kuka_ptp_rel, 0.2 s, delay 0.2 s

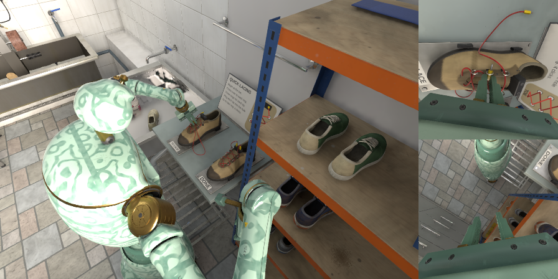R joints 121 96 -88 132 -125 150 -153, 236 -422 288, -12 12 -99, 71 71 0, 34. L joints 73 58 -82 108 86 -72 -30, 497 226 97, 35 -17 -92, 91 -18 38, 7. Torso joints 337. Base. Camera 29 -574 974, 39 54 -74, 80 -60 -2

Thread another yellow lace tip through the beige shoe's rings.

L: GRIP(0.0)
